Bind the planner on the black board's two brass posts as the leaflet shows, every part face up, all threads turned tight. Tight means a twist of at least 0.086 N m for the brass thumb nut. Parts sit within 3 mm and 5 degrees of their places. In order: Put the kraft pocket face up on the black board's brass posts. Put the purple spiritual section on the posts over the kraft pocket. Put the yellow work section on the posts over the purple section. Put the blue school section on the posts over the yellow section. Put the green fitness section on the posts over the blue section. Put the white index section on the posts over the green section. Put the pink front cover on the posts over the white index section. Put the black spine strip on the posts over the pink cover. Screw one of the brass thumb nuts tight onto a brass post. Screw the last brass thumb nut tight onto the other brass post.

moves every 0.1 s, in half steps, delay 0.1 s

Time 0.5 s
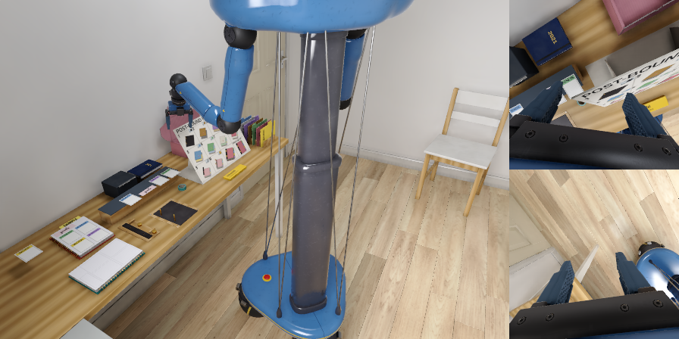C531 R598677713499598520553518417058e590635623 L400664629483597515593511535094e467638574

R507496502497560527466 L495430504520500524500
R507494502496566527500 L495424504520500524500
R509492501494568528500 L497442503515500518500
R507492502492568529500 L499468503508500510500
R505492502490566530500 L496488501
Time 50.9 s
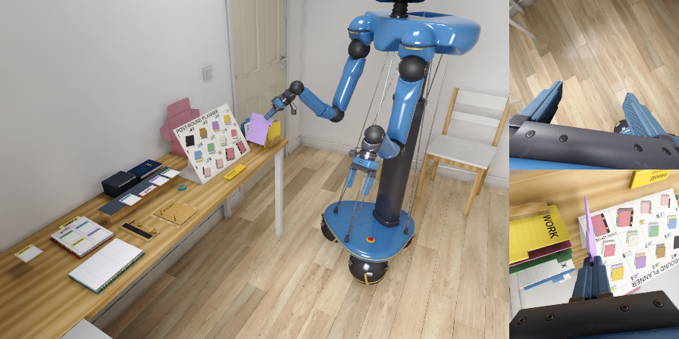C531 R506682686429570504467472410003e607687709 L592699532470589465463523590094e653690605

R506530444563470512500
R505532445563470512500
R503532447561470513500
R501534446563470512500
R501536446562470511500
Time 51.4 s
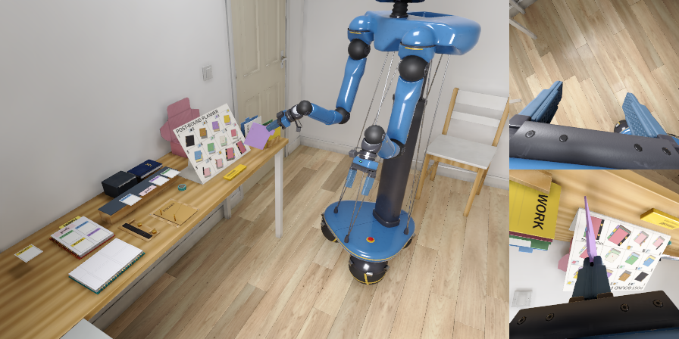C531 R507690670417553520495528404003e614688706 L592699532470589465463523590094e653690605

R502536444562470511500
R502534444563470512500
R502534444561470513500
R501536442561470513500
R501538442563470512500
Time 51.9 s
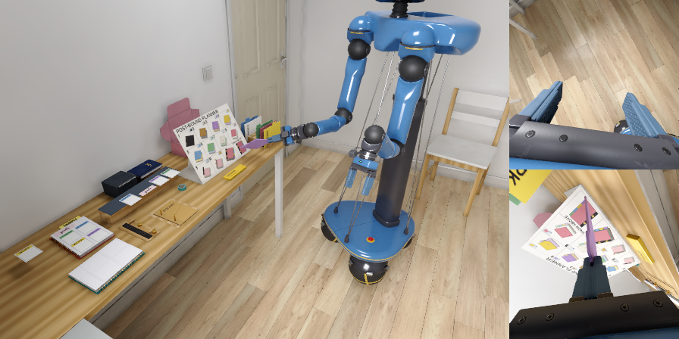C531 R508701654407530520512578439003e616688702 L592699532470589465463523590094e653690605

R501538442562470511500
R502536444557470510500
R501532446554472512500
R501526459541480508500
R503518475526488505500
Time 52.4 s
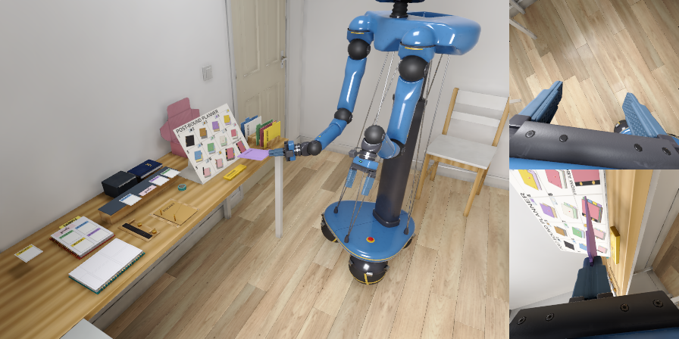C531 R508711638401511504511599496003e614687697 L592699532470589465463523590094e653690605

R502506489511494502500
hold
R500498500500500500500
hold
hold
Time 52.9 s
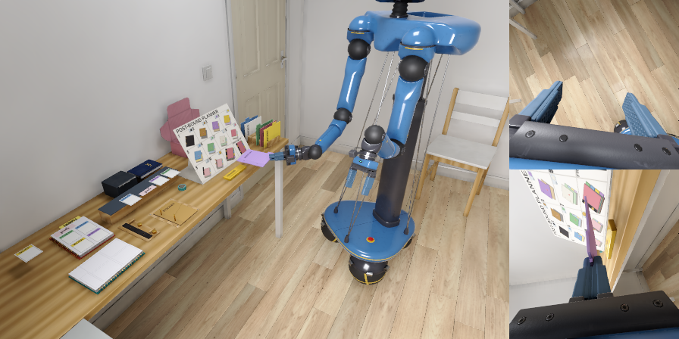C531 R508713635400509499509599509003e614686696 L592699532470589465463523590094e653690605

B502501500
B505503500
B508505500
B511506500
B515508500
B518510500
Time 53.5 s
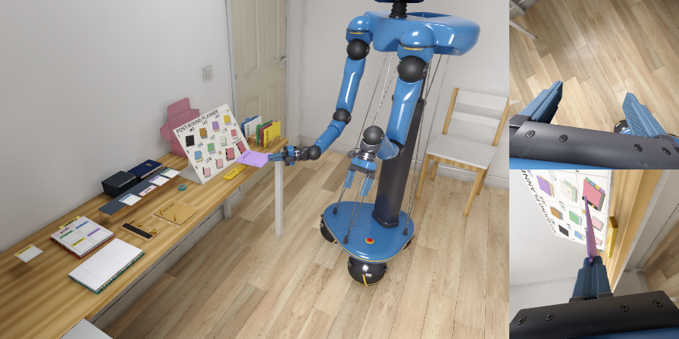C531 R506713632400509499509599508003e611686693 L590699530470589465463523590094e650690602

R498500501 B520511500
B523512500
B526514500
B528516500
B530517500
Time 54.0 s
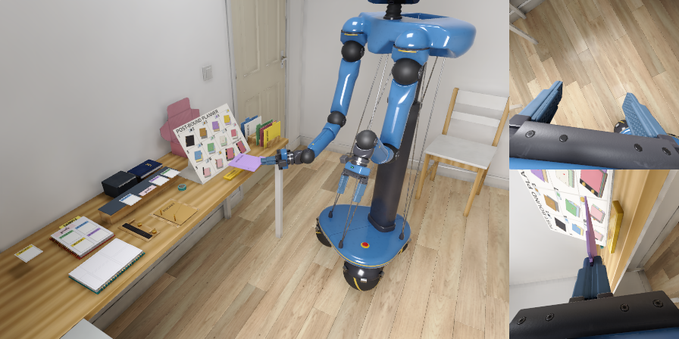C531 R496713623400509499509599508003e601686684 L580699520470589465463523590094e641690592

B533518500
B535519500
B536520500
B537521500
B538521500
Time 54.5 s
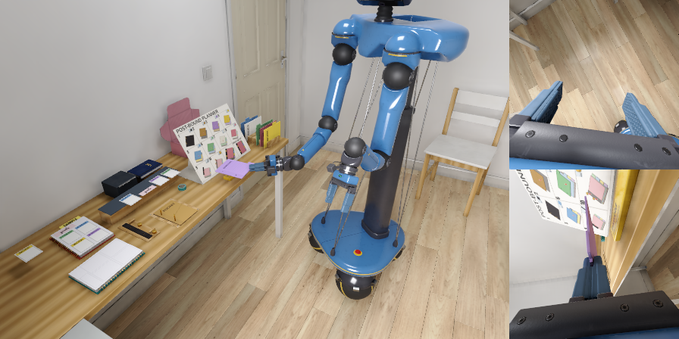C531 R481713607400509499509599508003e586686669 L565699505470589465463523590094e626690577

R502498499501500502500 B539522500
B540522500
R500500500 B541523500
B541522500
B540522500
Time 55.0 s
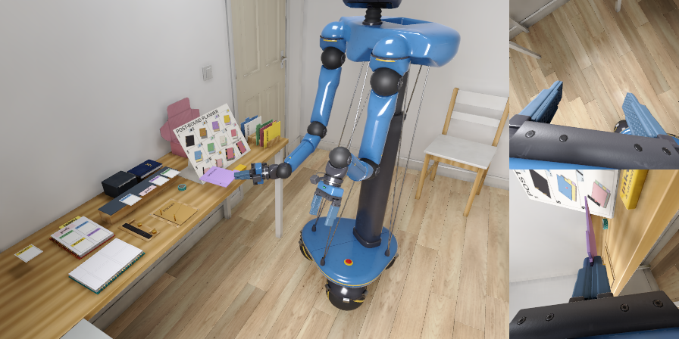C531 R464713589400508499508599509003e569686650 L548699487470589465463523590094e608690559

B539522500
B539522500
B538521500
B537520500
B535519500
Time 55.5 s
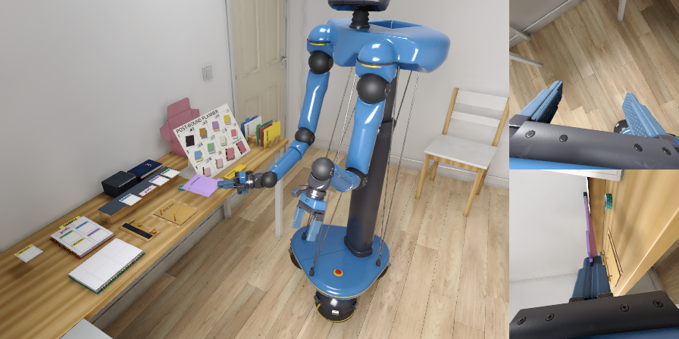C531 R446713571400508499508599509003e551686632 L530699468470589465463523590094e591690541

B533519500
B531518500
B529516500
B527514500
B525513500
